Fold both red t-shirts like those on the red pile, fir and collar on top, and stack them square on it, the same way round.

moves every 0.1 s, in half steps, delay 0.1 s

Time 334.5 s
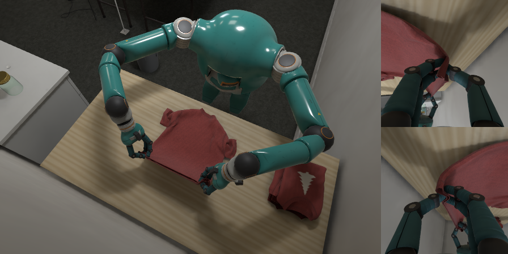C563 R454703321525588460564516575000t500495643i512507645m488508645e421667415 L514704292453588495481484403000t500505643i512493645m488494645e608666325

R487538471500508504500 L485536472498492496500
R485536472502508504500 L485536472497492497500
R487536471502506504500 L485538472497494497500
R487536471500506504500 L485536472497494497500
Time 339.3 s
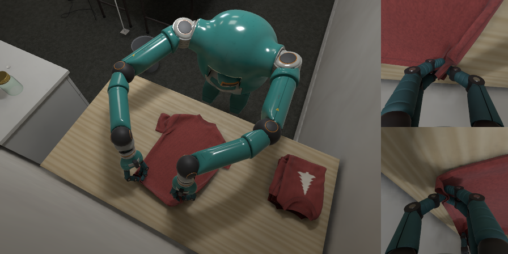C563 R446726305511591459572521566000t500495643i512507645m488508645e430677402 L494720283493596474594497466000t500505643i512493645m488494645e565667331

L474516511489472496500
L476518511489476496500
L479520507490480493500
L485520505490484493500
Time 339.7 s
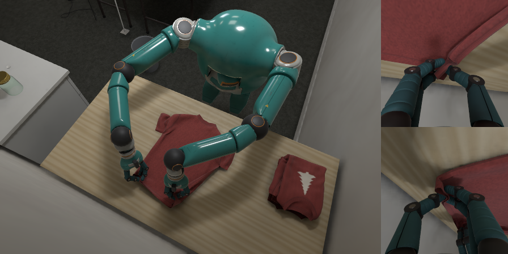C563 R446726305511591459572521566000t500495643i512507645m488508645e430677402 L488724286504594465599492488000t500505643i512493645m488494645e552668338

L489518505491490495500
L492512501495494498500
L496508500497496499500
hold
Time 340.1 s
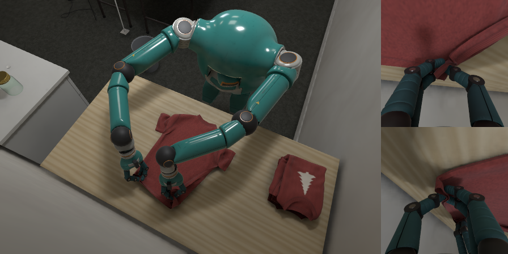C563 R446726305511591459572521566000t500495643i512507645m488508645e430677402 L486726286509592461599488496000t500505643i512493645m488494645e548670341

hold
L500500500
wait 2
L497500497
L494500492499504503500
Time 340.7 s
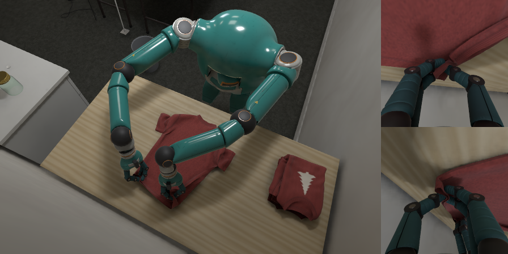C563 R446726305511591459572521566000t500495643i512507645m488508645e430677402 L486727286510591461599488496000t500505643i512493645m488494645e547670342

L493500490498506505500
L496500491498506505500t500492497m500506497
L498500495501506506500t500496498i500504498m500504498
L497500499502504505500t500504501i500498500m500497500
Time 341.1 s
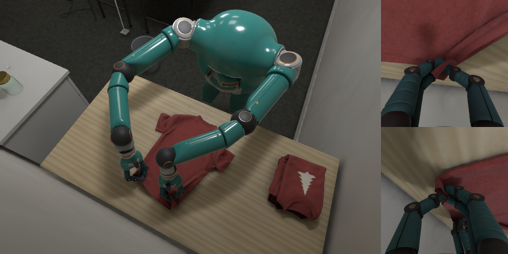C563 R446726305511591459572521566000t500495643i512507645m488508645e430677402 L484727284505591459599491493000t500505643i512493645m488494645e549670340

L497500499504502505500t500509502i500494501m500493501
L497500499504502505500t500509502i500494501m500493501
L498500501502504505500t500510502i500492501m500492501
L498500501502504504500t500505501
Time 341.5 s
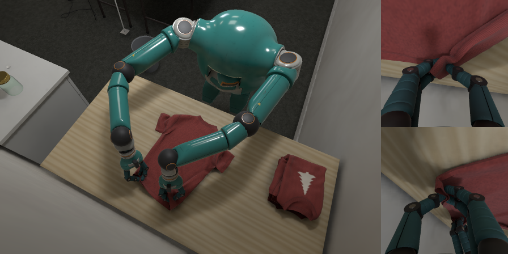C563 R446726305511591459572521566000t500495643i512507645m488508645e430677402 L484727284501592462599495491007t500512645i512489646m488488646e550670340

L498500501502502504500t500505500i500494500m500494500
L496502502504502505500t500504500
L495502502507504510500t500504500i500496500m500496500
L491500504507504516500t500504500i500496500m500496500
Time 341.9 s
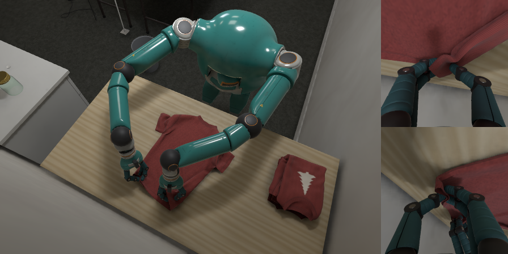C563 R446726305511591459572521566000t500495643i512507645m488508645e430677402 L483727285497593463599498488020t500519645i512482646m488482646e552670338

L487502506508504518500
L485504507509504516500t500503500i500497500m500497500
L485502507508502512500
L490502507504502509500t500501500m500499500
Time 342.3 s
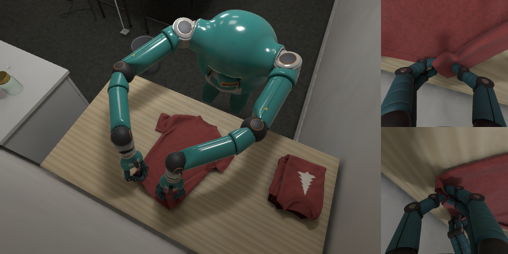C563 R446726305511591459572521566000t500495643i512507645m488508645e430677402 L480728286485594469598511485028t500523646i512478646m488478647e557672335

hold
L500500500501500502500
hold
hold
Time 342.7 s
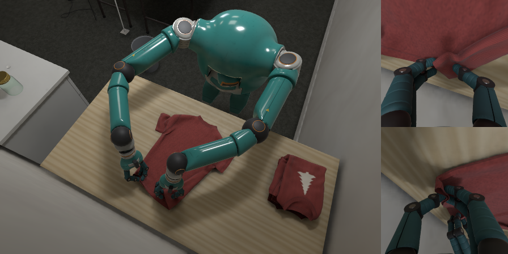C563 R446726305511591459572521566000t500495643i512507645m488508645e430677402 L479728287481594471598515485030t500524646i512477646m488477647e558673334

L500494500500502500500
L501486502500504500500t500501500i500499500m500499500
L504472505502508499500
L510462507501512497500t500502500i500498500m500498500
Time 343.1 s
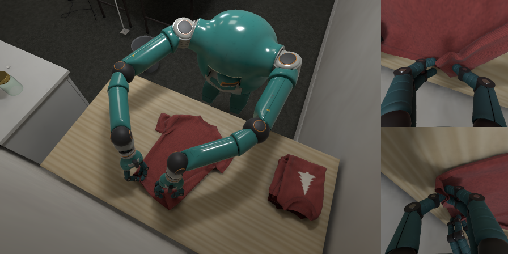C563 R446726305511591459572521566000t500495643i512507645m488508645e430677402 L479726287480594472597515483031t500525646i512476646m488477647e558672334

R500500500500502500500 L515454509501516497500m500498500
R500500500502504499500 L517452510503520497500t500502500i500498500m500498500
R502498499506514495500 L527460507503524497500
R504496498509522490500e507488490 L538470507503528497500m500499500
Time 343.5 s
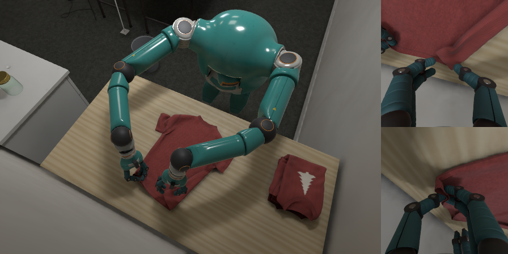C563 R446726305511591460574519564000t500495643i512507645m488508645e430677402 L482716289479595476595514470035t500527646i512474647m488475647e562667332

R505492498510526489500 L548474505503530497500t500501500i500499500m500499500
R505488498510526489500 L554474502503530497500t500501500i500499500m500499500
R507488497510526489500 L560476502503530497500m500499500
R508490499510528489500 L564482502503530497500t500501500i500499500m500499500
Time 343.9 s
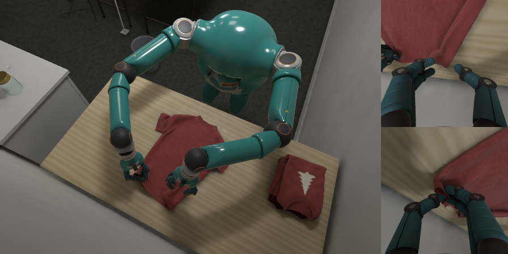C563 R447724304512593464586508550000t500495643i512507645m488508645e433674399 L493710290477596483586512450037t500528646i512473647m488474647e574665328

R510488498510528487500 L564486502502530495500m500499500
R509488496510526489500 L561488504502530495500
R507490497509526491500 L558490507503528497500
R509494496506526495500 L556492508503530497500
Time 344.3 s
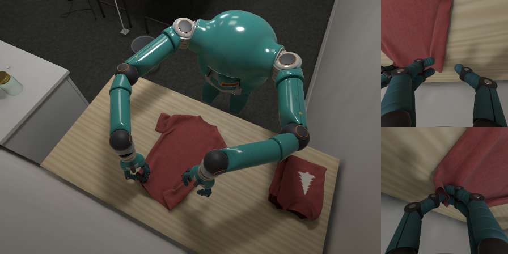C563 R449722304513594469595497531000t500495643i512507645m488508645e436673396 L507707291477597490573510432039t500528646i512473647m488473647e587664325

R509496496504526500500 L553492511500530496500
R511494495504526505500 L552492514498530496500
R513494494505524506500 L550494515498530496500
R515496493505524506500 L551494517498530496500
